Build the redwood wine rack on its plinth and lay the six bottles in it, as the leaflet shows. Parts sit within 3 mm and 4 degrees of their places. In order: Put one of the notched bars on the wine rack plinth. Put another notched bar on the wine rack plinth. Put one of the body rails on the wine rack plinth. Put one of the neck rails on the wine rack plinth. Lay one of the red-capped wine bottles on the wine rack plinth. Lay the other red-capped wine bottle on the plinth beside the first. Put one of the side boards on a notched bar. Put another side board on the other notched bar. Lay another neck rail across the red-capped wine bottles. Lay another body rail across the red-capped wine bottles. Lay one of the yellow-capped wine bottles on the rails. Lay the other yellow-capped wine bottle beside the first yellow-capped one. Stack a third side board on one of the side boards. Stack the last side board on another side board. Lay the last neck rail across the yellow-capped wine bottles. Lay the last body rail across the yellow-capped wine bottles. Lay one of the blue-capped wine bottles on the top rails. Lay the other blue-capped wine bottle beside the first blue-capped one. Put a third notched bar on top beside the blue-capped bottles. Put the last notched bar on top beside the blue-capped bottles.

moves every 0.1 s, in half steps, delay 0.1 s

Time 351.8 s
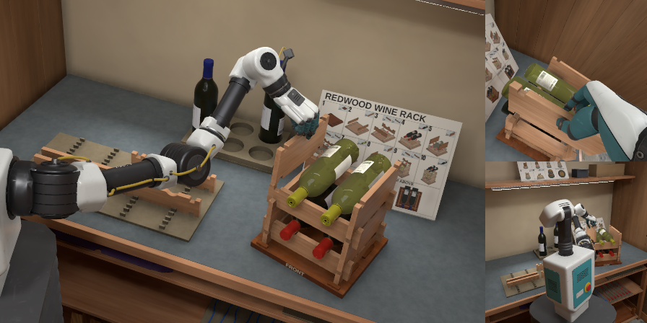C538 R568732588518598507584488447002t517534624i516557625m507545563r490543556l479540554e492733548

hold
hold
R496498495506500499500
R494502494509500497500
R497508493
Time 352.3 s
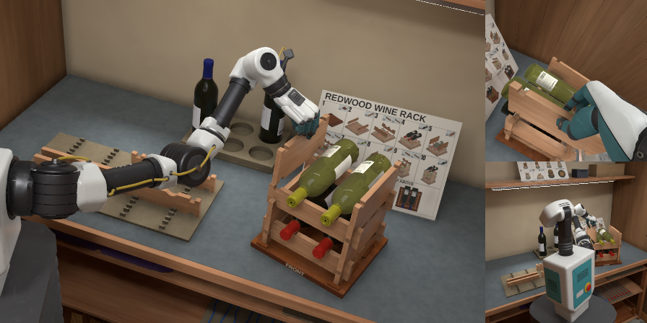C538 R568733587519598508584488447002t517534624i516557625m507545563r490543556l479540554e493733547

R496512495
R497516498
R495518497
R497518498
R498516496
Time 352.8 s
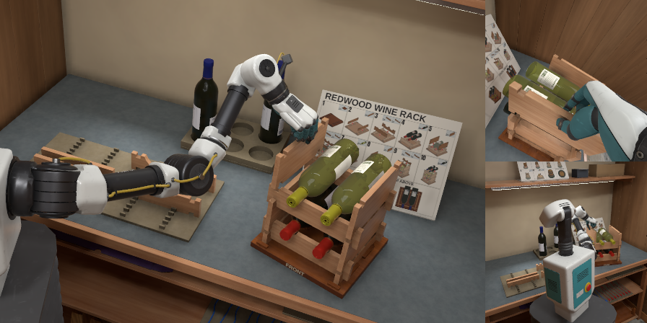C538 R568737587520597511584489446002t517534624i516557625m507545563r490543556l479540554e495737543

R498516496
R498516496
R497518498
R497516498
R495510497
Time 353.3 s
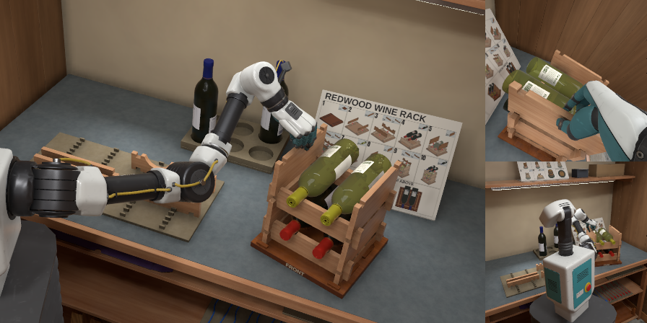C538 R568742587520597511584489446002t517534624i516557625m507545563r490543556l479540554e496740540

hold
hold
R498496496
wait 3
R499496497
hold
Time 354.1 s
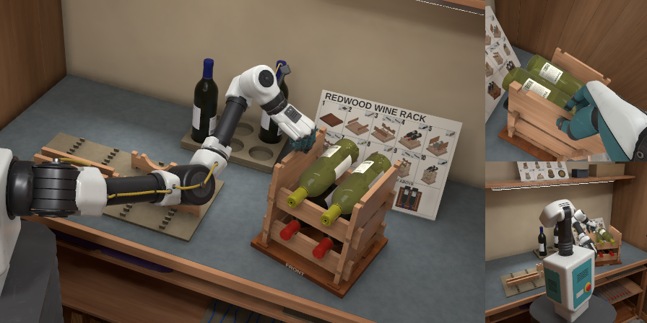C538 R568744587520597511584489446002t517534624i516557625m507545563r490543556l479540554e496741539

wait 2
R497498498t501510497i502490497l500499501
Rt501500500i500499500l500500501
Rt500498500i500502500l500501500
Rt500496500i499504500l500501500
Rt499496500i499504500
